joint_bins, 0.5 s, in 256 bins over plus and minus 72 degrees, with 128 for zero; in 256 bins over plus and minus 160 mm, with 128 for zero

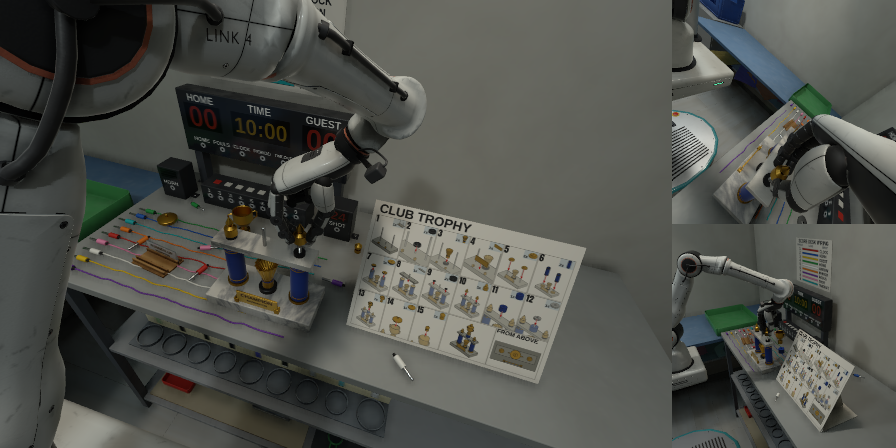R joints 22 22 92 -2 105 -162, 538 -79 231, 0 0 -100, -16 99 0, 16, tips 22 47 176, 34 86 178, 8 84 177, -15 61 79, -31 60 72. Torso joints 574. Base. Camera 92 -240 634, 77 16 -62, 26 -96 8

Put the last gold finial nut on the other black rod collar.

128 130 130 130 124 128 3 128 128 128 128 128 128 128 128 128 128 128 128 128 128 128 128 128 128 128
